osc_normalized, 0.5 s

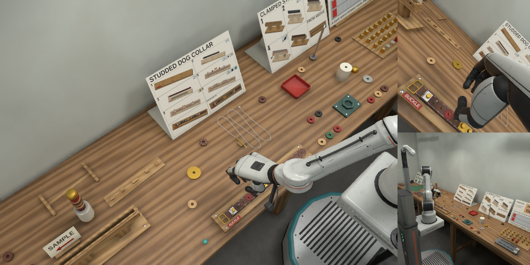R 444 435 109, 7 2 -100, 98 17 8, 9, tips 24 45 154, 25 89 157, 9 61 105, -14 57 94, -31 56 85. Base. Camera 135 929 1361, 40 -36 -85, -67 -74 0

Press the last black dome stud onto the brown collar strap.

[0.222, -0.290, 0.295, 0.006, -0.010, 0.433, 0.86, 0.000, 0.000, 0.000, 0.000, 0.000, 0.000, 0.000, 0.000, 0.000, 0.000, 0.000, 0.000, 0.000, 0.000, 0.000, 0.000, 0.000, 0.000]
